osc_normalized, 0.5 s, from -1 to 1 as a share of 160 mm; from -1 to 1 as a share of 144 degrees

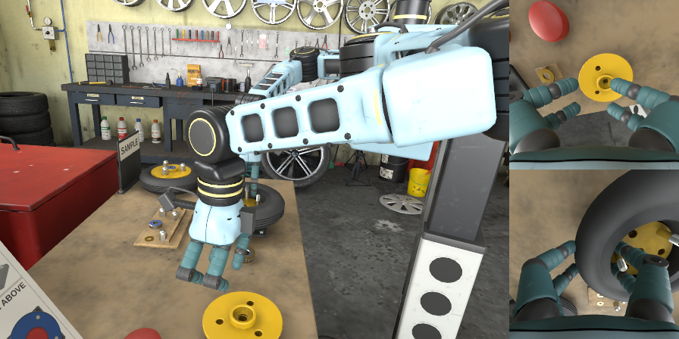R 379 40 77, 0 -1 -100, -42 91 0, 43, tips 19 -28 130, 19 31 131, -19 31 131, -19 -29 130. L 209 444 111, 1 0 -100, 16 -99 0, 34, tips 19 25 109, 19 -25 109, -19 -25 110, -19 25 110. Base. Camera -8 779 426, 42 -84 -34, -89 -46 5

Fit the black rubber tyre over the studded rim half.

[0.004, -0.001, -0.022, -0.002, -0.002, 0.000, 0.50, 0.001, -0.025, 0.019, 0.000, 0.029, 0.033, 0.000, 0.029, 0.033, 0.000, -0.028, 0.035, -0.009, -0.012, -0.017, 0.000, 0.000, 0.000, 0.39, 0.000, 0.000, 0.000, 0.000, 0.000, 0.000, 0.000, 0.000, 0.000, 0.000, 0.000, 0.000, 0.000, 0.000, 0.000]
